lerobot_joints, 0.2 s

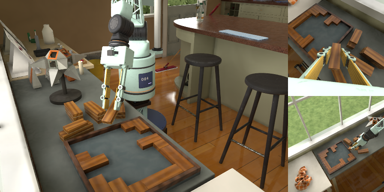R joints 36 34 111 126 -7 74, 724 -540 109, 36 -38 -85, -82 -56 -10, 43. Torso joints 17. Base. Camera 1561 -887 581, -77 47 -44, 53 85 -2
{"j1.pos": 35.8, "j2.pos": 34.0, "j3.pos": 111.1, "j4.pos": 125.8, "j5.pos": -6.8, "j6.pos": 74.3, "grip.pos": 25, "t1.pos": 17.2, "forward.pos": 0.0, "left.pos": 0.0, "turn_left.pos": 0.0}

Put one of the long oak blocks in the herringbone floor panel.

{"j1.pos": 32.3, "j2.pos": 35.9, "j3.pos": 107.2, "j4.pos": 115.0, "j5.pos": -16.3, "j6.pos": 92.3, "grip.pos": 19, "t1.pos": 17.2, "forward.pos": -0.1, "left.pos": 0.0, "turn_left.pos": 0.0}
